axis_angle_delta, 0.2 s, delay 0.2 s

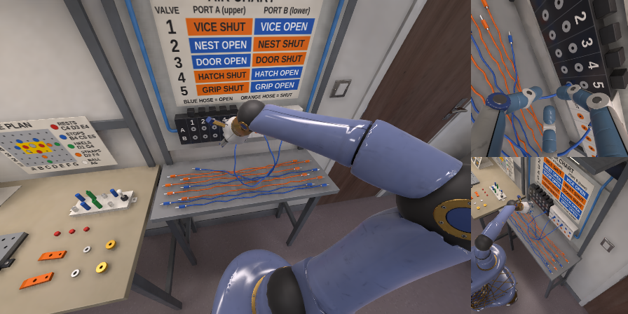R 536 69 271, 71 13 -69, 51 -77 38, 24, tips 0 -20 147, 17 10 146, -18 10 147. Base. Head -10 41. Camera 23 136 617, 74 -13 -66, -18 -98 0

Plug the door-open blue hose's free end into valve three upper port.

position: 1.5 7.4 -5.4; rotation: -0.02 0.06 1.00 7.9; index: 0.1 0.0 0.0; middle: 0.0 0.0 0.0
base: 0.0 0.0 0.0
